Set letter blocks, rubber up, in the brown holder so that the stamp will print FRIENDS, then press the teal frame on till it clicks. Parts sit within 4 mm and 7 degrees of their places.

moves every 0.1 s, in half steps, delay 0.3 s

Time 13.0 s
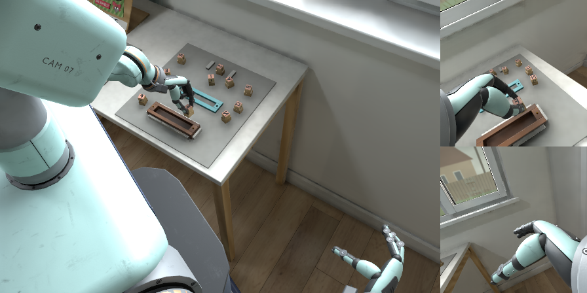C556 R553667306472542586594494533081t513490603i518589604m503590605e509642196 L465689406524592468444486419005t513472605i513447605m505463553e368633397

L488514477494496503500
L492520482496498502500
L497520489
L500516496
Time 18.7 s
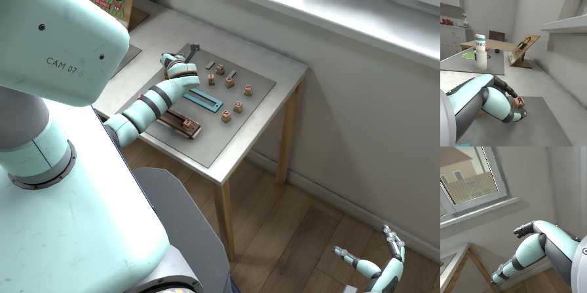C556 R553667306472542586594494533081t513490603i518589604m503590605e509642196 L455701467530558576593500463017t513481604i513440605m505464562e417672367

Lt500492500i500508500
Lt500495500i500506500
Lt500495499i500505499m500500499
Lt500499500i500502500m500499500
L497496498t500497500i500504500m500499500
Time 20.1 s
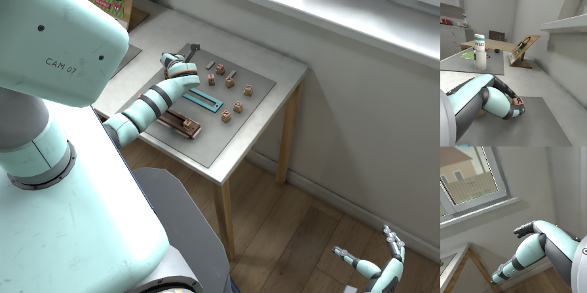C556 R553667306472542586594494533081t513490603i518589604m503590605e509642196 L455701467530558576593500463005t513474604i513449605m505463561e417672367

L500470428500564496500e365480469
L503488420499578495500e339456486
L504496421495584492500m500500498e333430516
L505500424494586494500e344406545
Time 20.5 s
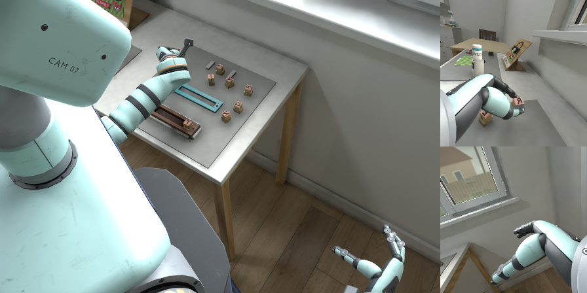C556 R553667306472542586594494533081t513490603i518589604m503590605e509642196 L455691460543558569585499448005t513474605i514449605m505463558e407672363

L506500427494586494500e368386571
L507500430491586495500i500508498m500500498
L508498428490586497500
L509498426492584498500
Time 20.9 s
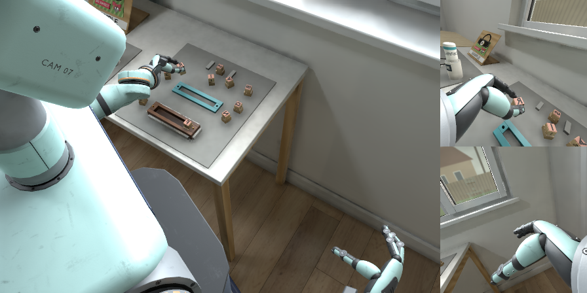C556 R553667306472542586594494533081t513490603i518589604m503590605e509642196 L457689442576556532542495409005t513474605i514449605m506463555e374658365

L510498424493578500500
L509498429493566500500m500499499
L507496441495550501500
L504498454496534502500
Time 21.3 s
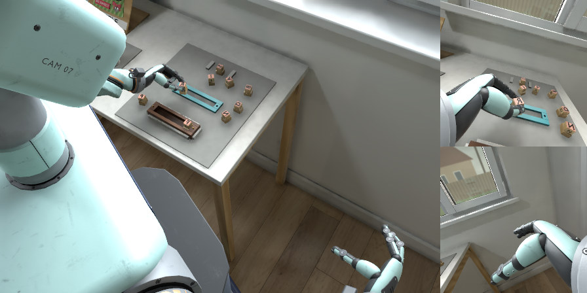C556 R553667306472542586594494533081t513490603i518589604m503590605e509642196 L460690424581555478480490402005t513473605i513449606m506463554e359634385

L502498473497518501500
hold
hold
hold
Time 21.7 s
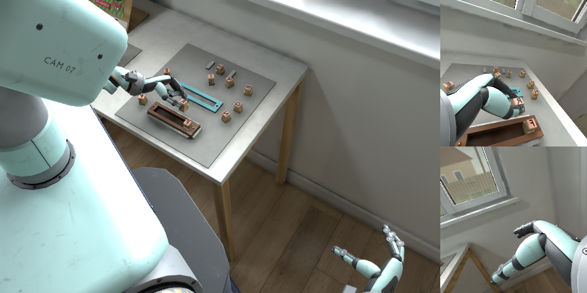C556 R553667306472542586594494533081t513490603i518589604m503590605e509642196 L461690410566555448446487417005t513473605i513449606m506462553e362621398

hold
hold
L502498501
hold
hold
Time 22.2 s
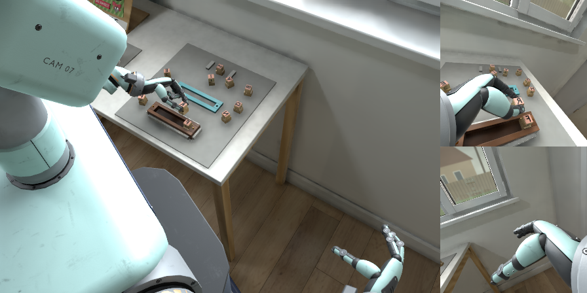C556 R553667306472542586594494533081t513490603i518589604m503590605e509642196 L461690409565554446444486419005t513473605i513449606m506462553e363621399

hold
L492502486496498502500
L485508475495498504500
L488514477
L493520484
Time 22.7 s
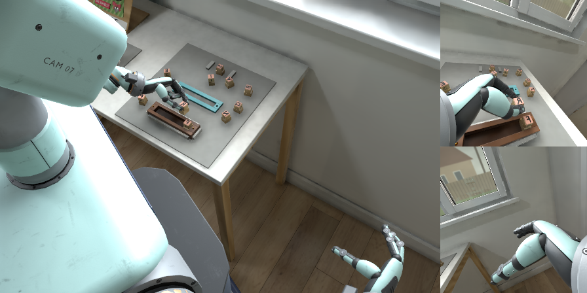C556 R553667306472542586594494533081t513490603i518589604m503590605e509642196 L461690409565554446444486419005t513473605i513449606m506462553e363621399

L500520493
L504516498
L507508500
L509500501
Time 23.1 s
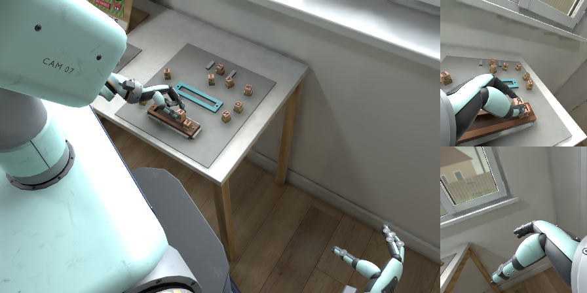C556 R553667306472542586594494533081t513490603i518589604m503590605e509642196 L459694405564554446445483418005t513473605i513449606m506462553e362623397

L504502498511498493500
L499504495520498486500
L495508492520498486500
L495510492515500490500
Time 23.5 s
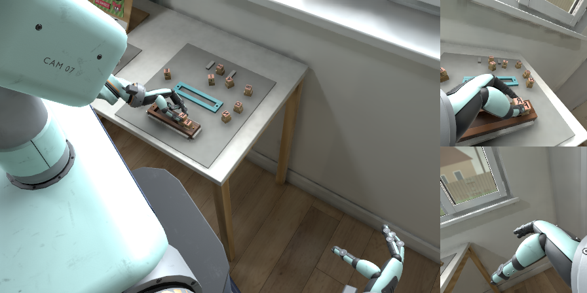C556 R553667306472542586594494533081t513490603i518589604m503590605e509642196 L460696405564554445445483418005t513473605i513449606m506462553e363625397

L498510496
L498508499
hold
hold
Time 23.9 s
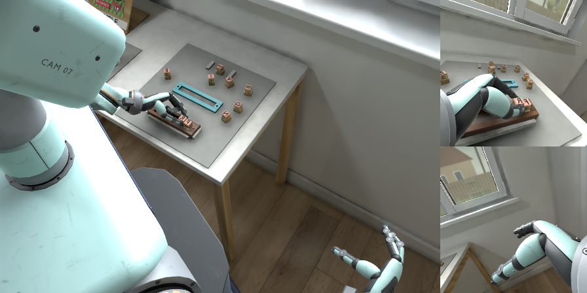C556 R552667306472542586594494533081t513490603i518589604m503590605e509642196 L460698404569555453444499417005t513473605i513449606m506462553e360634386

hold
Lt500496499i501504499
Lt501500500i500501500
Lt500501500i500499500
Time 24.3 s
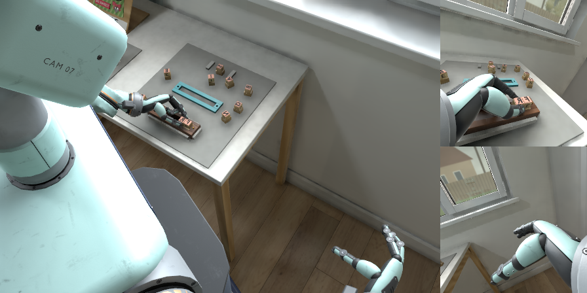C556 R553667306472542586594494533081t513490603i518589604m503590605e509642196 L460699404570555453444500417005t513474605i513449606m506462553e360635385

Lt500502500i500498500
L500496500t500502500i500498500
Lt500503500i500497500
Lt500507500i500492500m500501503
Lt500505500m500502504
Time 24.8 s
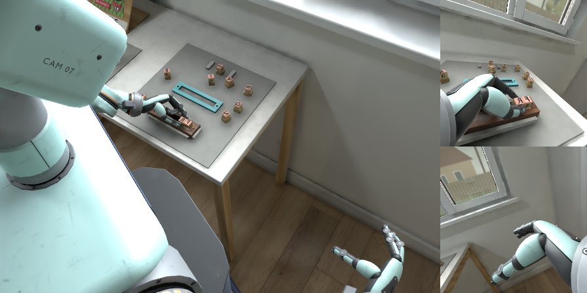C556 R553667306472542586594494533081t513490603i518589604m503590605e509642196 L460699404569555453444500417008t513476605i513447606m506462553e360635385

Li500495499m500501507
Lm500501506
Lm500500505
hold
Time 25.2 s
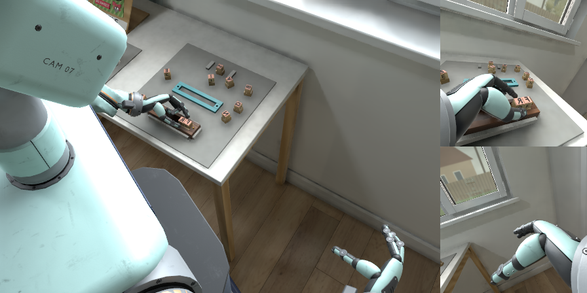C556 R553667306472542586594494533081t513490603i518589604m503590605e509642196 L460699404569555453444500417016t513481605i513440606m506464556e360635385

L500488500500498500500m500499502
L499470502
L503462518500492500500
L510464546500480500500
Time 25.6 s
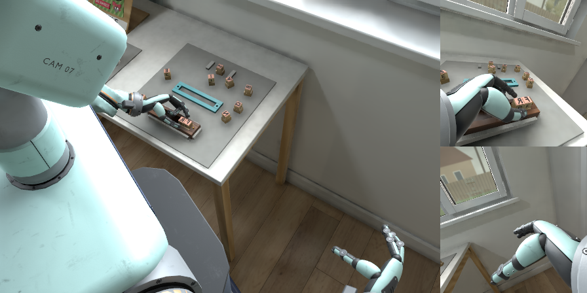C556 R553667306472542586594494533081t513490603i518589604m503590605e509642196 L460699404570555453444500417017t513482605i513440605m506464561e360635385

L516476567502470501500
L518488580502460501500
L518494587502452501500e523550481
L519498590501450503500e533556483
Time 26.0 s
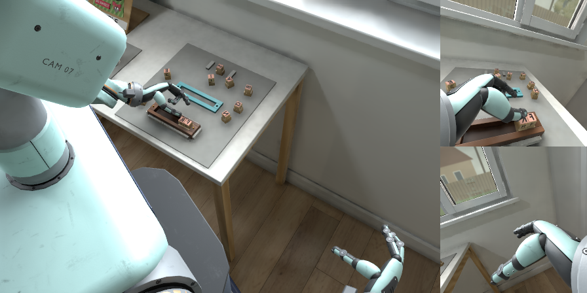C556 R553667306472542586594494533081t513490603i518589604m503590605e509642196 L461692411574555461453500411018t513482605i513440605m506463562e359632386

L521500587501454503500e543558486
L519506578501460503500e547556491
L515514562501468503500e545550491
L510522538501478503500e538540487
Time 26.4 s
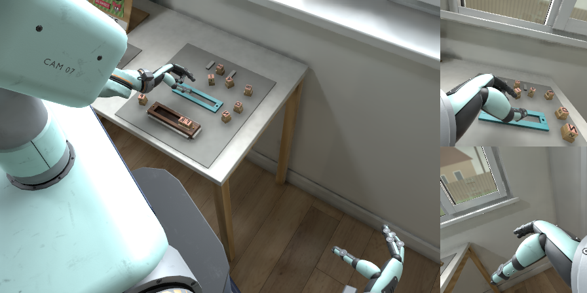C556 R553667306472542586594494533081t513490603i518589604m503590605e509643196 L466692431582556488485500401018t513482605i513440605m506463562e363641383

L505520519500488500500
L500510507
hold
hold
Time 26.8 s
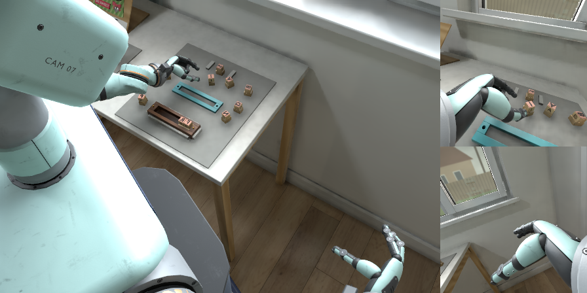C556 R553667306472542586594494533081t513490603i518589604m503590605e509642196 L469695443582557504505500400018t513482605i513440605m506463562e372651382

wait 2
L518506501
L534514501
L537516501
L534514501
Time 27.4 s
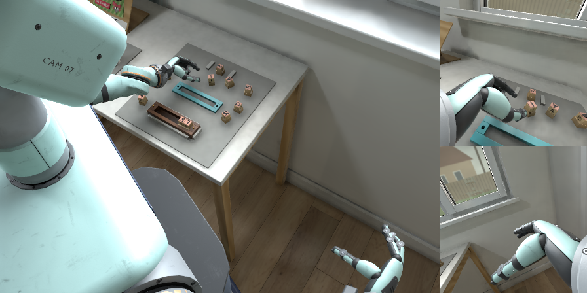C556 R553667306472542586594494533081t513490603i518589604m503590605e509642196 L469696444582557505506500400018t513482605i513440605m506463562e374653381

L525510501
L513504501
hold
hold
